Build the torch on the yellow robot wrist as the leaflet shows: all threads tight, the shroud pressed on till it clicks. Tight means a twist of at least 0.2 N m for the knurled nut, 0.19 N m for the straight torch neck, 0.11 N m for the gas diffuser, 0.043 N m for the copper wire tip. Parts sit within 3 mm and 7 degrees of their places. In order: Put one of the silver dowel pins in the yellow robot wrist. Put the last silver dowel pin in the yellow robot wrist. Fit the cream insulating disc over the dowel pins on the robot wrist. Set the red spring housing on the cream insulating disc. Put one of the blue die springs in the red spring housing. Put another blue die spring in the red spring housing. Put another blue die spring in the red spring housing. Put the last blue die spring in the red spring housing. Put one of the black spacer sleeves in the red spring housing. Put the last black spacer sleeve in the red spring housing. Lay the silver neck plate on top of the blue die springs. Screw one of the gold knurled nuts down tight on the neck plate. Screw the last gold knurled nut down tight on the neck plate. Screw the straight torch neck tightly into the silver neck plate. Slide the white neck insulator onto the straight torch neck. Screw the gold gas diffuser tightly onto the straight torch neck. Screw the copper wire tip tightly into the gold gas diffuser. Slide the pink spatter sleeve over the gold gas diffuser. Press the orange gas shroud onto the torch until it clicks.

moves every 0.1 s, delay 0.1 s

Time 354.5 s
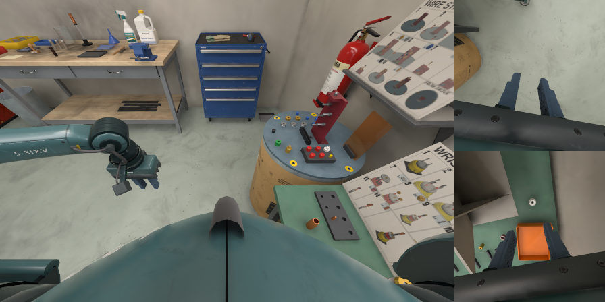C549 R685592234501600500600499500044e621496220 L438608309499600500400499500030e374535274 E500549

R500544499
R499543499
R500544499
R501544499
R502544500
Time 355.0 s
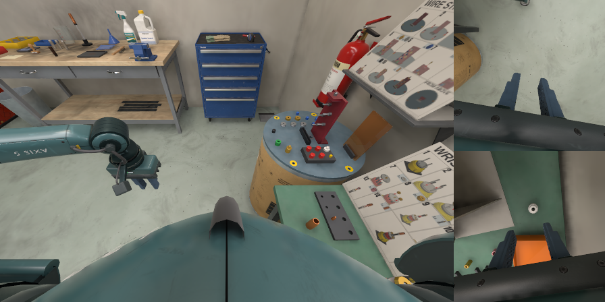C549 R685617233501600500600499500044e628510223 L438608309499600500400499500030e374535274 E500549

R504542500
R506538500
R506532500
R504518500
hold
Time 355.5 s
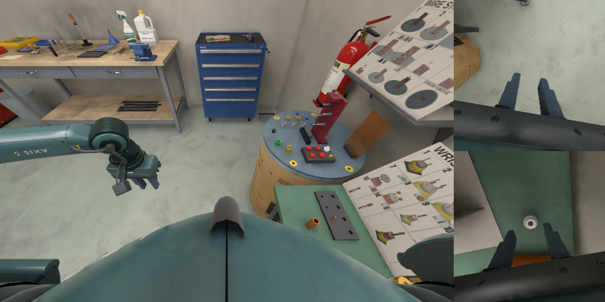C549 R687637233501600500600499500044e633528228 L438608309499600500400499500030e374535274 E500549

R500500499
hold
R500501500
R500507501
R501514501
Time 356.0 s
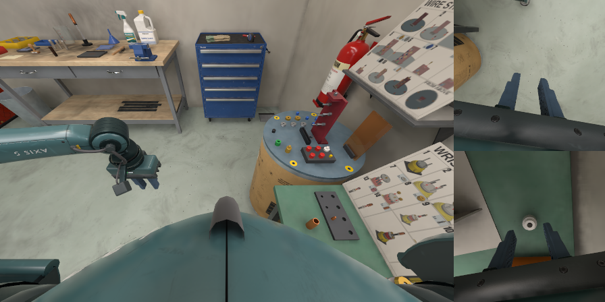C549 R688638233502600500600498500044e633530229 L438608309499600500400499500030e374535274 E500549

R501518502
R501517501
R501512500
R500507500
R500503500
